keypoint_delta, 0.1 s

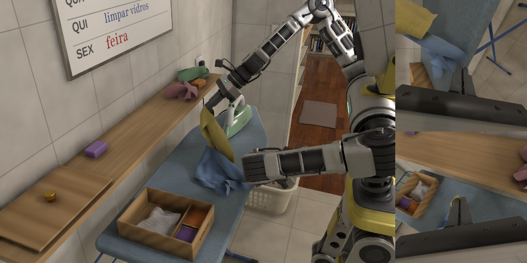R 27 495 1033, -72 69 -10, -18 -5 98, 2. L 204 754 929, -77 62 17, 60 79 -14, 2. Base. Camera 1653, -1 50 87, 100 2 0

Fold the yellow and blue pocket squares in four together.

R499502483493496525499497517 L500500500502503500497496501
